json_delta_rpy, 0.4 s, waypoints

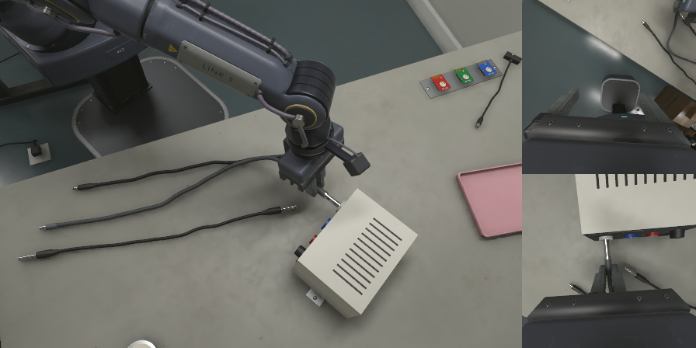R 689 -34 854, 27 2 -96, 6 -100 0, 10. L 457 176 1082, 0 0 -100, 0 -100 0, 110. Camera 784 -306 1491, -25 32 -91, 72 70 4

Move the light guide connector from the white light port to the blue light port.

{"right": {"position": {"x": -11.4, "y": -22.9, "z": -0.2}, "rotation": {"roll": 0.1, "pitch": 0.2, "yaw": -0.1}, "grip": 0.00}, "left": {"position": {"x": 0.6, "y": -0.2, "z": -0.2}}}
